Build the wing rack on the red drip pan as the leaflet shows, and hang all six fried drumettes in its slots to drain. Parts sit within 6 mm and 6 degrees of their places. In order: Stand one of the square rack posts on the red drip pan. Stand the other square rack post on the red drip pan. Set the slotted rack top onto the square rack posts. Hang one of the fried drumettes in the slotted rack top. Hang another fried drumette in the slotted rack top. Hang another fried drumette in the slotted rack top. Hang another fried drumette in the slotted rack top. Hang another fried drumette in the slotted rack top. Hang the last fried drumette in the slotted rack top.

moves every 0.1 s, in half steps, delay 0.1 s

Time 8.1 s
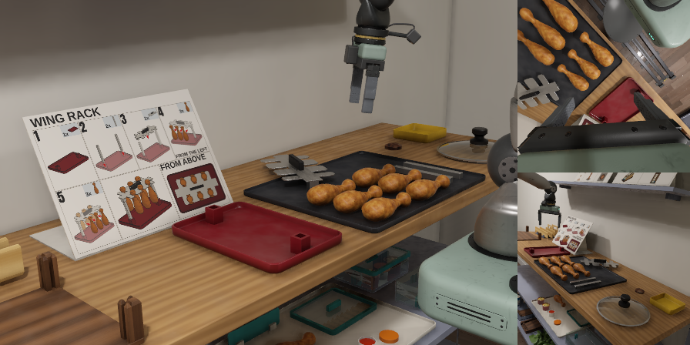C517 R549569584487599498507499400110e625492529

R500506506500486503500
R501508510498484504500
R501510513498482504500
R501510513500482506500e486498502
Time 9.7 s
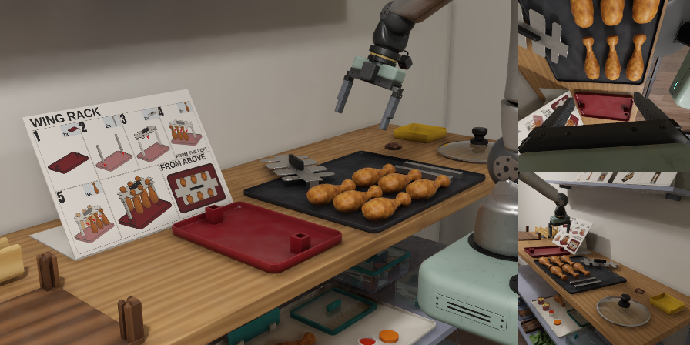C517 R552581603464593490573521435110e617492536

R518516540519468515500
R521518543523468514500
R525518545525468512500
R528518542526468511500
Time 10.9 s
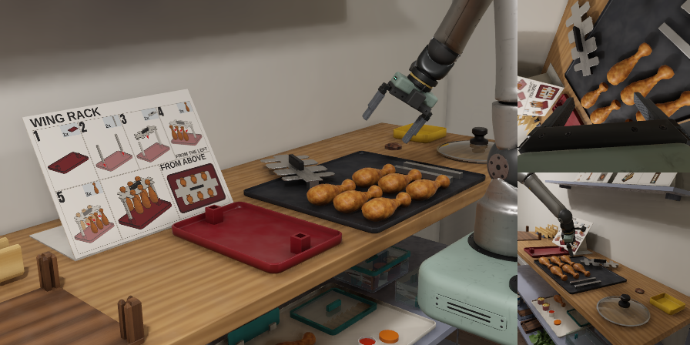C517 R573593632445582512583553518110e612493550

R551520535531480493500
R551520532529482493500
R551518529527482491500
R551518526527482489500
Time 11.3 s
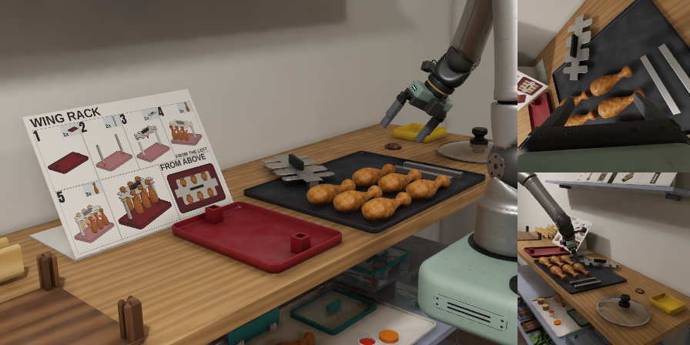C517 R585598641446581524580540544110e613494556

R550516522527484489500
R547516519525486488500
R546516518520488487500
R545516516519488488500
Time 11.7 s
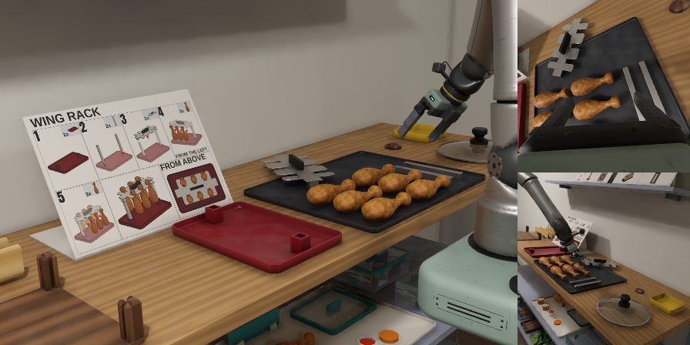C517 R595601645449580533577525558110e614495558

R542514513517488489500
R539512510515490489500
R534510507512492489500
R529510506512494489500
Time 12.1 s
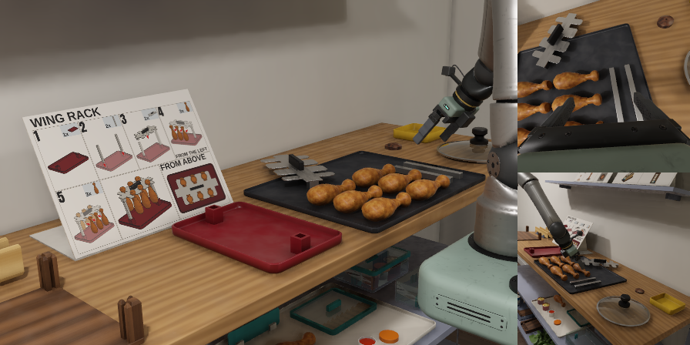C517 R604604648453579538573511567110e615496561

R525508507510494491500
R521508505507496493500
R517506504504496496500
R511504501503498494500
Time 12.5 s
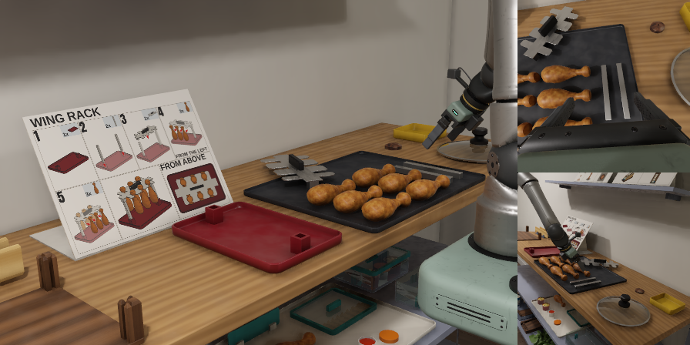C517 R609606649456579542571502570110e616496562

R506502500
hold
R500500500500498500500
R500500500
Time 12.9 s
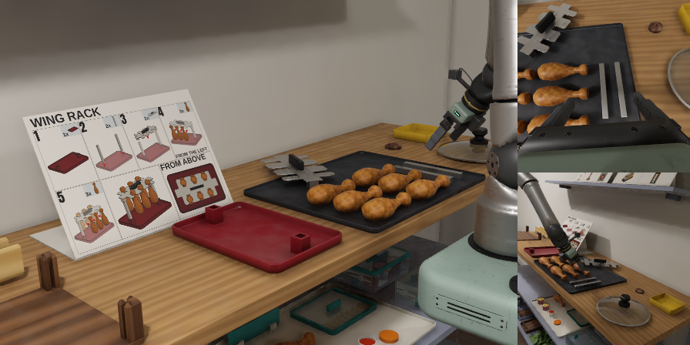C517 R610606649457580543570500571110e616496563

hold
R500502500500502500460
R499510501500500500460
R497518503500500500460
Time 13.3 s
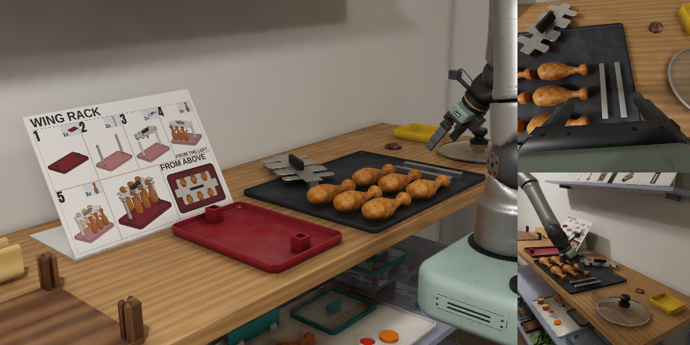C517 R610607649457580543570500571093e616496563

R496524504500500500466
R494524503
R494530505
R494536508
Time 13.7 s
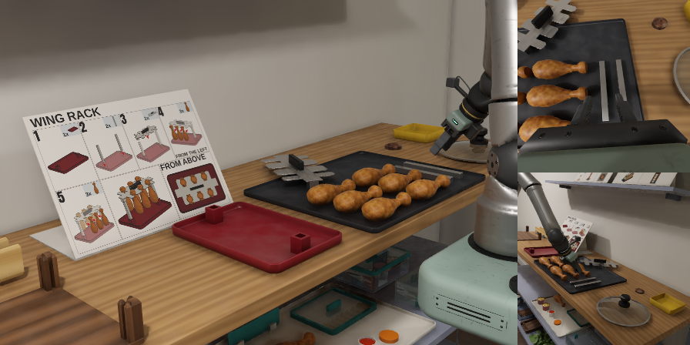C517 R609613650457580542570500571044e616498569

R492546510
R491552508
R491550508
R491540508
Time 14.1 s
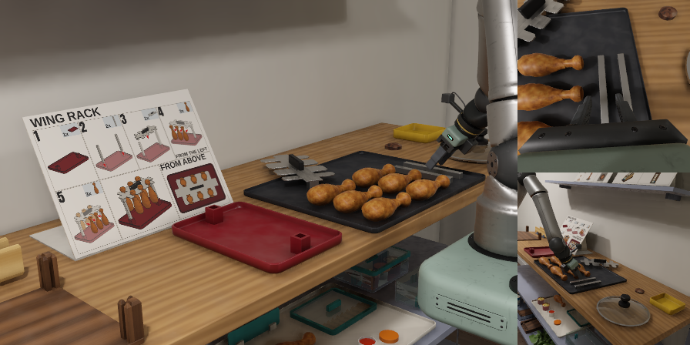C517 R607624652457580542570500571044e615503579

R491530508500498500500
R493520507
R496510504
hold
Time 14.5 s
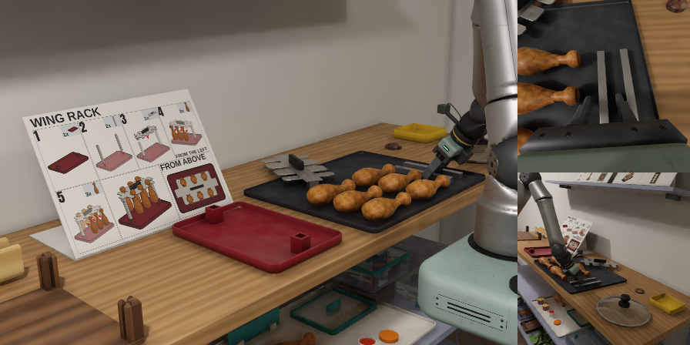C517 R606629654456580542569500572044e615505583

hold
R500500500500500500460
R500500500500500500460
R500500500500500500464
hold
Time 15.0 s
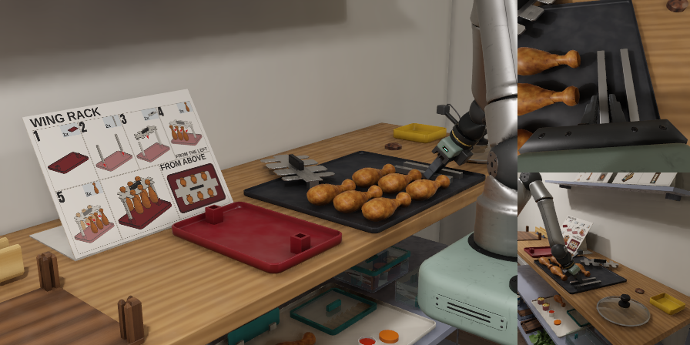C517 R605629654456580542569500572016e615505584

hold
hold
R495476494494504500500
R489450488490508501500
R487428482487510501500
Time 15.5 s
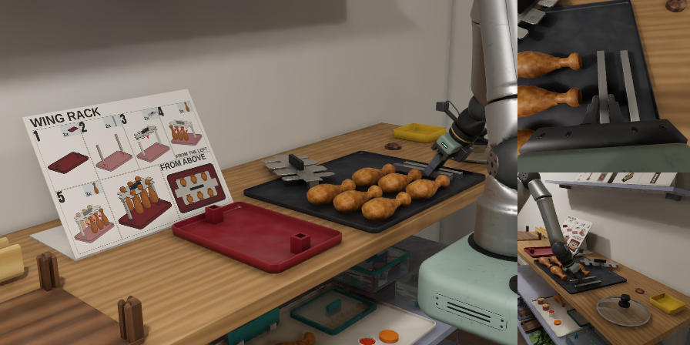C517 R605625653457581541571502570016e614504581

R481420479482512501500
R469418474479516500500
R453426470474518502500
R438448465470520500500
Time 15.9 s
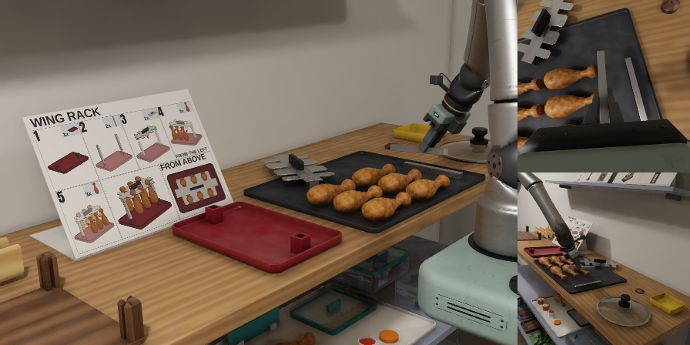C517 R599608647461586533578512561016e612497564

R424472461470520500500
R415482461470520500500
R414486459469522501500
R414486459469522501500
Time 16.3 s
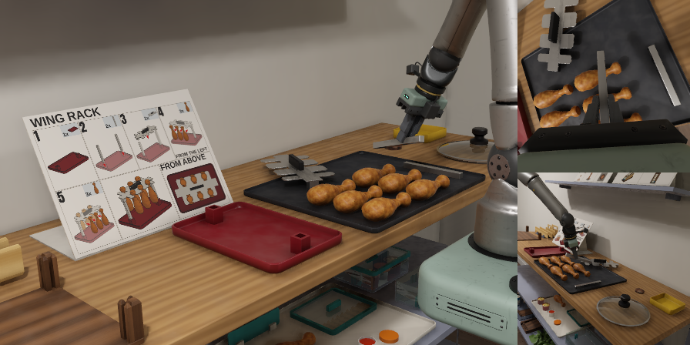C517 R580601637466593516588525541016e608494555

R415486461470522500500
R414486459472522502500
R413486458470520503500
R414486459469520501500
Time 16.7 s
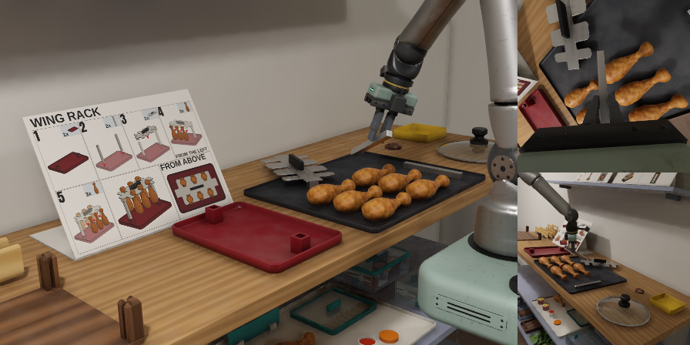C517 R563599629468595502592531523016e605494554

R413486461469522501500
R413484461469522501500
R414484459470520500500
R414486459472522502500
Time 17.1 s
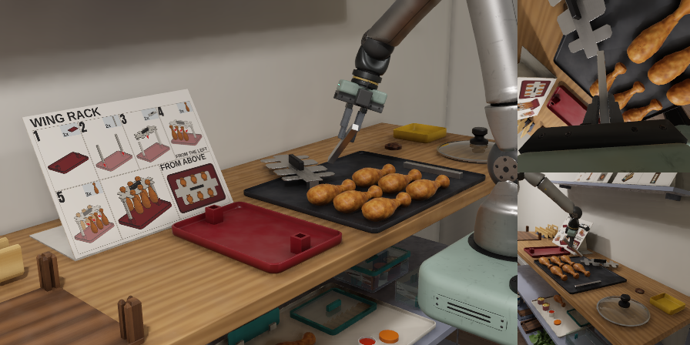C517 R544595620467593484594533500016e599496557

R414484459470522503500
R413484461469520501500
R413484461470520500500
R411484459472522502500
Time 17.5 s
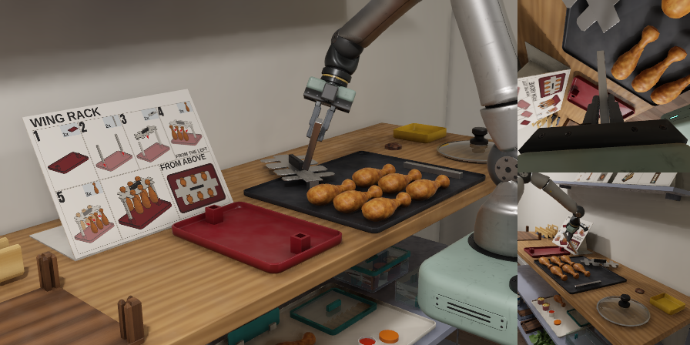C517 R522592609463587467592529474016e590499561

R413482461470522503500
R413482461469522501500
R413482461469520501500
R413482461472520502500e461518508
